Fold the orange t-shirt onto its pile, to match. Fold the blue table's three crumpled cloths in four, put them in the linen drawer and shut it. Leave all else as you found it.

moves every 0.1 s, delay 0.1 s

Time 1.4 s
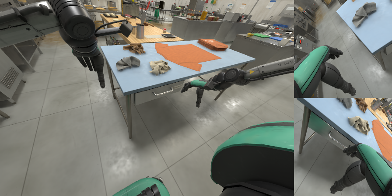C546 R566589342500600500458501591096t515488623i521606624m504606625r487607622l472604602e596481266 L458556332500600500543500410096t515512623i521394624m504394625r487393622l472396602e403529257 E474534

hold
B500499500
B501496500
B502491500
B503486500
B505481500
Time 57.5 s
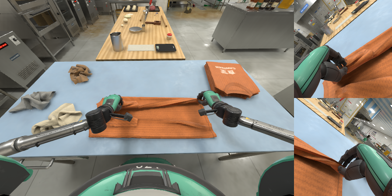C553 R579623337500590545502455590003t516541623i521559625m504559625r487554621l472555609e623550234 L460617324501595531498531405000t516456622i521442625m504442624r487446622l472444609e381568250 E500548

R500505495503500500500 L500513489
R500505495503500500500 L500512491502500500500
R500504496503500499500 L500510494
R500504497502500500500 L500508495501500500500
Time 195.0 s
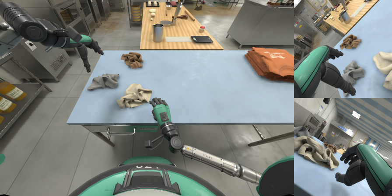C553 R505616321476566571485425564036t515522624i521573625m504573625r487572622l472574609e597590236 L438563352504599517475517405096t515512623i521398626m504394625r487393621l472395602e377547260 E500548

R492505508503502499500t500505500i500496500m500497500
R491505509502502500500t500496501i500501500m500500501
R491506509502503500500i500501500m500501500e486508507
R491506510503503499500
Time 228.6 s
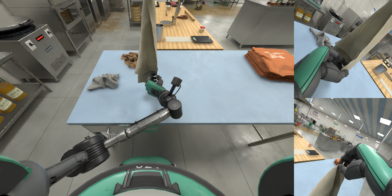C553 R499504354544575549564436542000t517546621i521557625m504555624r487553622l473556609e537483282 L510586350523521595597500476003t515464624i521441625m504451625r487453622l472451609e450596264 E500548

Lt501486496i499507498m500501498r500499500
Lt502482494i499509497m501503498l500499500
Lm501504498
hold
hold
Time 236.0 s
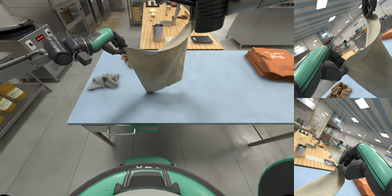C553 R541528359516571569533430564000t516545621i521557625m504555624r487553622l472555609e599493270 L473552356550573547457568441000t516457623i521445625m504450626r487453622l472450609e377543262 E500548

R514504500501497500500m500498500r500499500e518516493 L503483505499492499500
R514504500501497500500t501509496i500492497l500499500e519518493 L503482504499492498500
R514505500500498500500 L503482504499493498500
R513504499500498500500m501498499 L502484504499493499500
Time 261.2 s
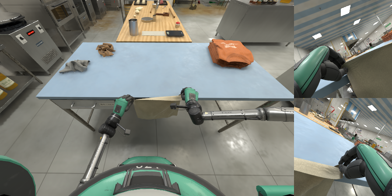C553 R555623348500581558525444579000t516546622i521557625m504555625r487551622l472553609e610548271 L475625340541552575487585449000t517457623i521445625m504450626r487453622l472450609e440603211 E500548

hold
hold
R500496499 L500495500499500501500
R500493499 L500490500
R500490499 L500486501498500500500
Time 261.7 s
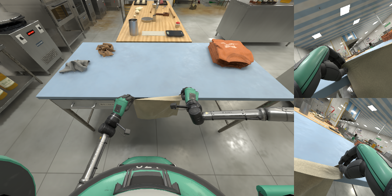C553 R555622347500581558525444579000t516546622i521557625m504555625r487551622l472553609e611547271 L475623340540553575486584448000t517457623i521445625m504450626r487453622l472450609e437602211 E500548

R499489499 L500485501497500500500
R500488499 L500483501497500501500
R500487498 L500482501497500501500
R500485498 L500480502497500501500
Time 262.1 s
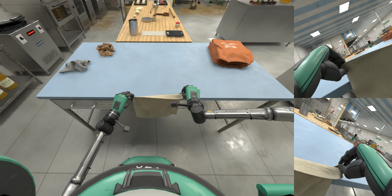C553 R555617347500581558525444579000t516546622i521557625m504555625r487551622l472553609e613545269 L475617340540557572486582444000t517457623i521445625m504450626r487453622l472450609e426601213 E500548

R500484498 L500478502497500500500
R500483499m500497499 L501478502497501500500
R499483498 L501477502496501501500
R500482498e505490495 L500476502496500501500
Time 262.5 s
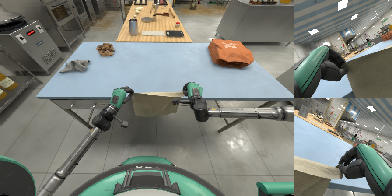C553 R555610346500581558525444579000t516546622i521557625m504555625r487551622l472553609e615543266 L475607341539560569485579440000t517457623i521445625m504450626r487453622l472450609e407596222 E500548

R500480499 L500475502495500501500
R500479499 L500474502495500501500
R500479498 L500473502495500502500
R500478498 L500472502495500501500
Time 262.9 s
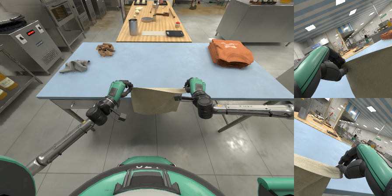C553 R555602345500581558525444579000t516546622i521557625m504555625r487551622l472553609e617539263 L475597342538566565484574435000t517457623i521445625m504450626r487453622l472450609e393586234 E500548

R500476499 L500471502495501501500
R500475499 L500470502495501501500
R500475499 L500470502495500502500
R500473500 L500469502496500502500e488478523
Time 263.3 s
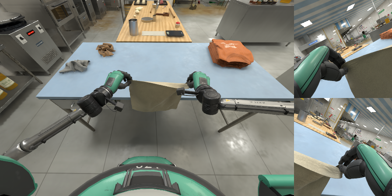C553 R555593345500581558525444579000t516546622i521557625m504555625r487551622l472553609e619537260 L475586343537570561482569430000t517457623i521445625m504450626r487453622l472450609e387579242 E500548

R500471500e504489492 L500467503496500501500e490478522
R500468500e504489492 L500463503496500501500
R500464500e504490491 L500459503497500501500
R500462500e505489491 L500458502497500501500
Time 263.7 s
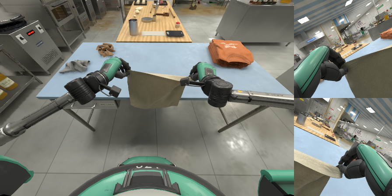C553 R555580345500581558525444579000t516546622i521557625m504555625r487551622l472553609e620533257 L475571344536574557481565426000t517457623i521445625m504450626r487453622l472450609e383570251 E500548

R500461500 L500458502497500501500
R500463500500500501500 L500461502497500501500
R500468500 L500465502
R500475499 L500473503498500500500
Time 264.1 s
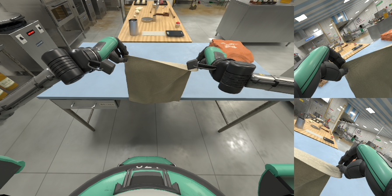C553 R555564345500581558525444579000t516546622i521557625m504555625r487551622l472553609e622529253 L475554345534577553480561424000t517457623i521445625m504450626r487453622l472450609e383563260 E500548

R500482500 L500482505497500500500
R500493506 L500493510
R500503514 L501502517499500501500
R500511524 L501510526499500501500
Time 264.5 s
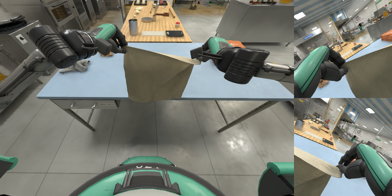C553 R555559348500581558525444579000t516546622i521557625m504555625r487551622l472553609e621528254 L475549349534579551480559422000t517457623i521445625m504450626r487453622l472450609e385561267 E500548

R500515533 L500514533499500500500
R500517536e490497523 L499517535
R500517535 L500517534e511505511
R500516532 L500517531500500500500
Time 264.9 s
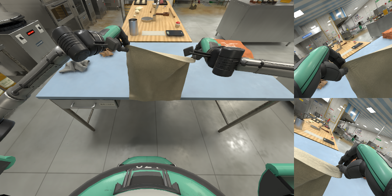C553 R555565362500582558525444579000t516546622i521557625m504555625r487551622l472553609e617526263 L475555363534580549480557421000t517457623i521445625m504450626r487453622l472450609e390563272 E500548

R500516528 L500515528
R500518525 L500517525
R500518525 L500517525
R500518524 L500518524
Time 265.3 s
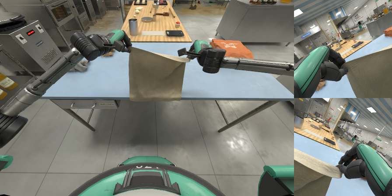C553 R555573374500582558525444579000t516546622i521557625m504555625r487551622l472553609e612529272 L475563374534580549479557421000t517457623i521445625m504450626r487453622l472450609e395566275 E500548

R500517524 L500518524
R500517523 L500518523
R500517522 L499517522
R500516522 L500515522
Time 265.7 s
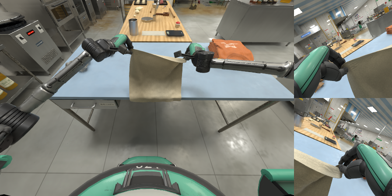C553 R555581384500582558525444579000t516546622i521557625m504555625r487551622l472553609e607532278 L475571384534580549479557421000t517457623i521445625m504450626r487453622l472450609e400567279 E500548

R500514522e487504513 L500514522501500500500
R500514521501500499500e486504513 L500514521502500499500
R500513520e487506512 L499513520
R500513518501500500500e488508510 L500513519501499500500
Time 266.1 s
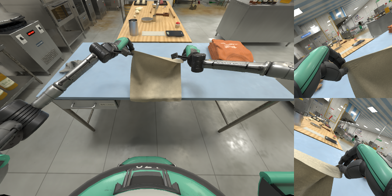C553 R555587393500581558524443579000t516546622i521557625m504555625r487551622l472553609e601534284 L475577394535579550480559422000t517457623i521445625m504450626r487453622l472450609e405568282 E500548

R501512518e487508511 L500512519502499500500
R501510518502500500500e487506510 L500510518
R500512516 L499512516501500500500
R499508516 L500509516
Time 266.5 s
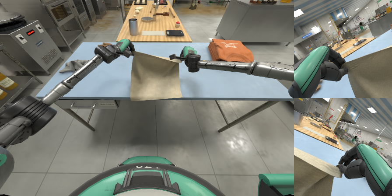C553 R556592401500580560524442578000t516546622i521557625m504555625r487551622l472553609e596537288 L475582401535578552480560422000t517457623i521445625m504450626r487453622l472450609e410567286 E500548

R500508515 L500509515501500500500
R500509513 L500508514
R500508512501500500500 L500508512501500499500
R500506511 L500507511
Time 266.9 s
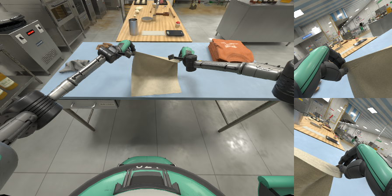C553 R555596407500580560524442578000t516546622i521557625m504555625r487551622l472553609e591540291 L476586407535578552480561423000t517457623i521445625m504450626r487453622l472450609e414566289 E500548

R501505509 L499506510501500500500
R499503505
R500501502
hold
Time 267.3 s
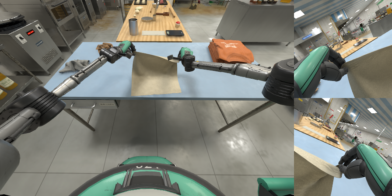C553 R556598409500580560524442578000t516546622i521557625m504555625r487551622l472553609e588542292 L476587410535577553480562424000t517457623i521445625m504450626r487453622l472450609e416564290 E500548

L500500500500499500500
L500500500
hold
hold
